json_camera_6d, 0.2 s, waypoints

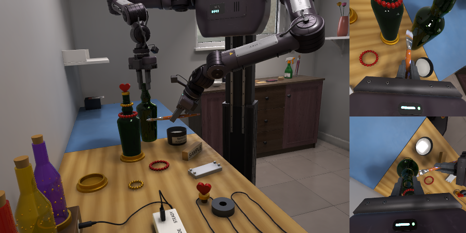R -125 -124 1066, 5 96 28, 87 9 -49, 26. L -4 5 1029, -52 70 48, 18 -46 87, 10. Base. Camera 429, -6 -96 -27
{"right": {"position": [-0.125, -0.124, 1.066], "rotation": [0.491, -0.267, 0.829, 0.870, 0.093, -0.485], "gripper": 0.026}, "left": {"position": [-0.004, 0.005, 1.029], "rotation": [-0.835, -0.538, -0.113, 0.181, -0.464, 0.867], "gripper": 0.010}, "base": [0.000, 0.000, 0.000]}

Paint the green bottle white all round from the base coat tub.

{"right": {"position": [-0.124, -0.125, 1.065], "rotation": [0.491, -0.261, 0.831, 0.869, 0.086, -0.487], "gripper": 0.000}, "left": {"position": [-0.006, -0.014, 1.023], "rotation": [-0.833, -0.542, -0.110, 0.189, -0.466, 0.865], "gripper": 0.000}, "base": [0.000, 0.000, 0.000]}
